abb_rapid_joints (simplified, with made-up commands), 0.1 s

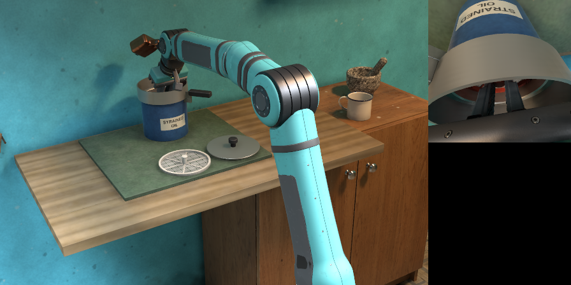R joints -20 17 80 3 53 -6, 884 311 141, 45 21 -87, -42 91 0, 16. Base. Camera -861 366 827, 89 -11 -44, -14 -99 -4
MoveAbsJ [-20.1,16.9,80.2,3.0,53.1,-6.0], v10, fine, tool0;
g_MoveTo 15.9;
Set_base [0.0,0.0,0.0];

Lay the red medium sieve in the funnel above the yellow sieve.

MoveAbsJ [-20.1,16.8,80.4,3.0,52.6,-5.5], v10, fine, tool0;
g_MoveTo 43.9;
Set_base [0.1,0.0,0.0];
